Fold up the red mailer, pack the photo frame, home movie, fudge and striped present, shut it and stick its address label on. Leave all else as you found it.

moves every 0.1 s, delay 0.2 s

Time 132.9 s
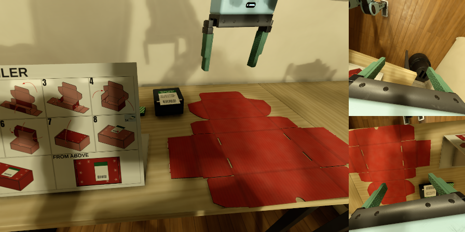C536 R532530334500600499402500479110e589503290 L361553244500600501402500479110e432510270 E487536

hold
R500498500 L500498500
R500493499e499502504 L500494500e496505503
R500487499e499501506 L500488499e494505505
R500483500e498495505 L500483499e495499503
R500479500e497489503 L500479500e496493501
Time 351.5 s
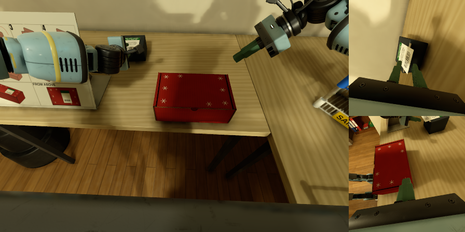C555 R549573351431572504506500600000e613538276 L452590396500541591500591459028e402534295 E502556

hold
hold
hold
L500500501500500500496
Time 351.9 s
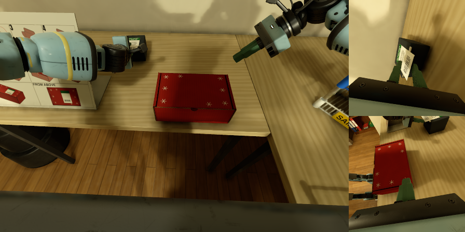C555 R549573351431572504506500600000e613538276 L454592400498541591501591459028e408536298 E502556

hold
L500500500500500500496
hold
L499500500500500500496
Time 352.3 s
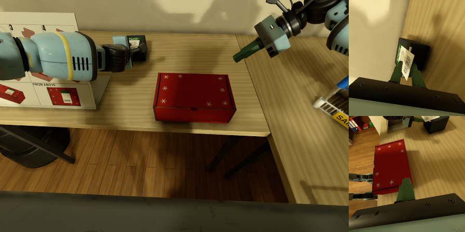C555 R549574351431572504506500600000e613538276 L454592400498541591501591459020e408536298 E502556

L500500500
L500500500500500500496
hold
L500500500500500500497
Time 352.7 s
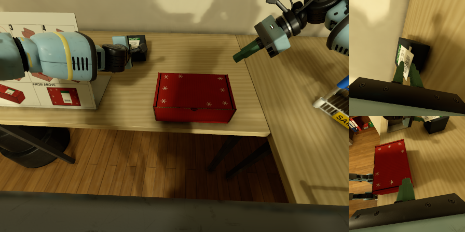C555 R549574351431572504506500600000e613538276 L453592400498541591501591459012e408536298 E502556

hold
L500500500500500500497
hold
L500502500
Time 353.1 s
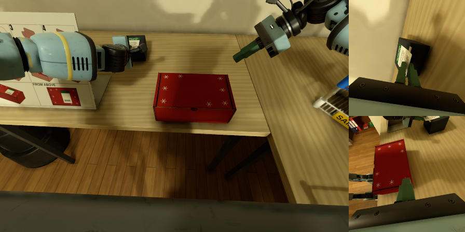C555 R549573351431572504506500600000e613538276 L453592400498541591501591459007e408536298 E502556

L500497502498500500500
L500490505495500500497
L499484509493499500500
L499478512493500500500
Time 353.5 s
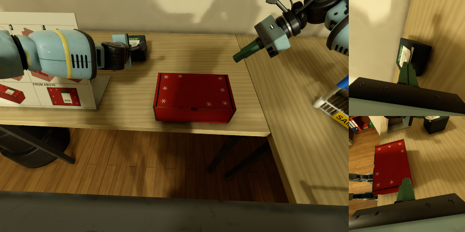C555 R549573351431572504506500600000e613538276 L453590401498542591501591458000e408535298 E502556

L500476512492500500500
L499473513491500500500
L499470514490500499500e514490502
L499470513490499499500
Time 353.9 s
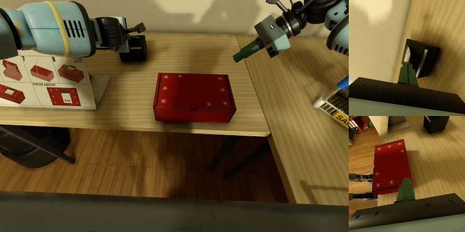C555 R549573351431572504506500600000e613538276 L453580406498552585501585448000e412528298 E502556

L500482508493500500500
L501494502
L499500500500500500500
hold
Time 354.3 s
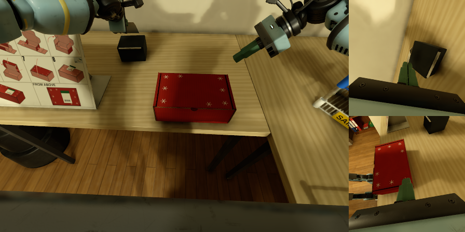C555 R549573351431572504506500600000e613538276 L453570410498562579502579438000e419524299 E502556

L503500497
R501500496 L517500482501501500500
R501500493 L531499466
R501500491 L539498457502501500500
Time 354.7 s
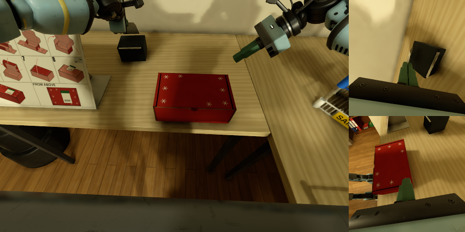C555 R549573351431572504506500600000e613538276 L454570409498561579501579439000e418524299 E502556

R501500491 L540498455502501500500
R501500492 L540499456501501500500
R500500492 L541499456501502500500
R501500491 L542499455501502500500e513487499
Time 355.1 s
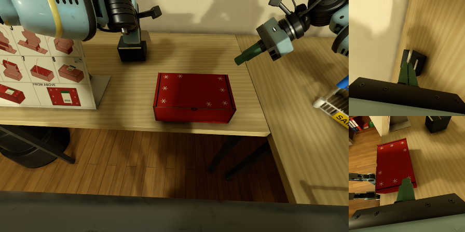C555 R549574348431572504506500600000e616539274 L468570392499559581500581441000e415516296 E502556

R501500491 L541498456501501499500e516487499
R501500491 L541498456502501499500e520489500
R501500491 L540499456502501500500
R501500491 L540498456501501500500
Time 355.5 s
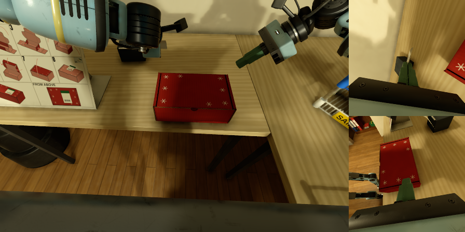C555 R549573344431572504506500600000e619539271 L486569372502558582499582442000e419511295 E502556

R501500492 L540499456501501500500
R501500492 L540499456501501500500e533492499
R501501491 L540499456501502500500e537492497
R501501491 L540498456502502500500
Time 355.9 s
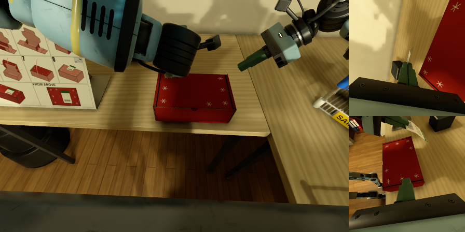C555 R550573340431572504506500600000e622539268 L505568350503555583498583445000e430508296 E502556

R500500492 L539498458
R500499495 L525499473
hold
L500500500
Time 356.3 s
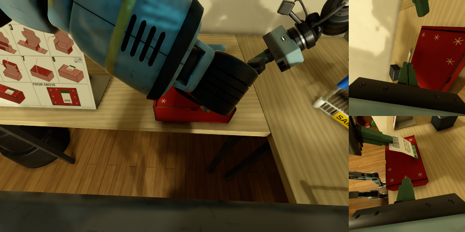C555 R550574336431572504506500600000e624539266 L520567332505553585497585447000e447505294 E502556

hold
L500501500
L502509498501501500500
L504518496503501500500
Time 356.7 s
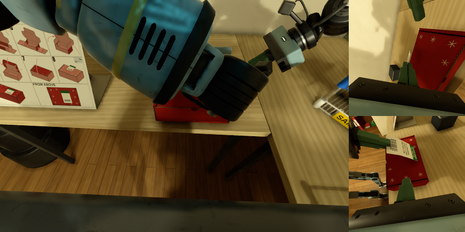C555 R550573336431572504506500600000e624539265 L522567330505553584497585447000e449505293 E502556

L504522494503501500500
L503523492502501500500
L501521491502501500500
L500521490502500500500e512511501
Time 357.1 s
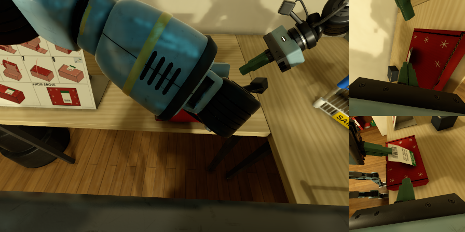C555 R550573336431572504506500600000e624539265 L523575328506551586497586450000e453509294 E502556

L500519491503500500500e513510500
L500518493503500500500e512510500
L499516495503500500500e508514502
L500513496503500500514e503515504
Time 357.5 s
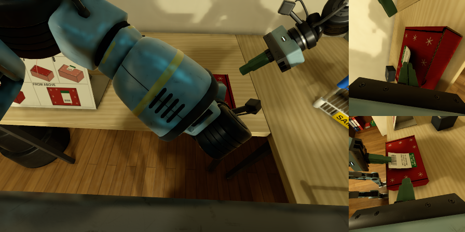C555 R550573336431572504506500600000e624539265 L523584324506547588496588453000e457514295 E502556

hold
hold
L500499499500500500500
L500498498
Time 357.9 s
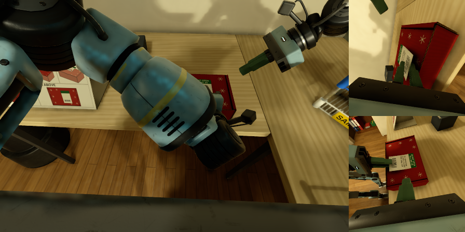C555 R550574336431572504506500600000e624539265 L523588323506544590497590456014e460519296 E502556

L499496490
L499492481
L500480484
L500469492
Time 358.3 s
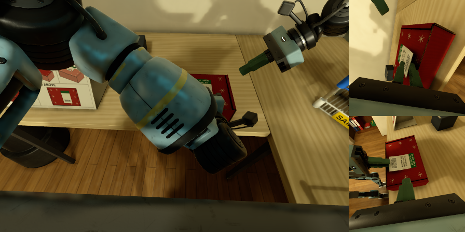C555 R550574336430572504506500600000e624539265 L523587321506544590497590456014e460519295 E502556

L499476498
hold
L500500500
hold
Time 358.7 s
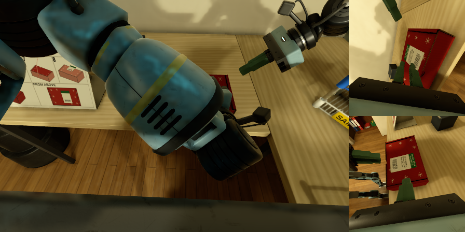C555 R550574336430572504506500600000e624539265 L522577316506544590497590456014e458513294 E502556

R499501500 L500500500499500499486
R490504500 L498503505491504494500
R479509500 L495506512481508489500
R473511501 L492507515476509487500
R473511501500501500500 L492506514476510486500
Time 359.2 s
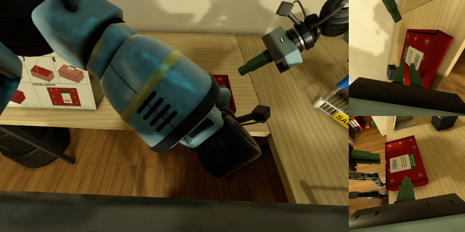C555 R548574336430572504506500600000e623539266 L522578317510549587499587451014e454513296 E502556

R474511500 L493506512476510486500
R474511500e489500510 L493505512475510486500e448515498
R479511501 L493504512475510486500e455515496
R484510501 L493504512476510486500e464519496
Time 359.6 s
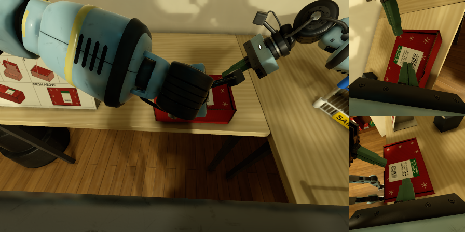C555 R537579336431572505507500600000e620541270 L519581323533572561505563423000e428518299 E502556

R488511500 L493503511476510486500
R490511501 L493502511476509485500
R493511500 L494503511477509486500
R495509500 L497505509480509488500
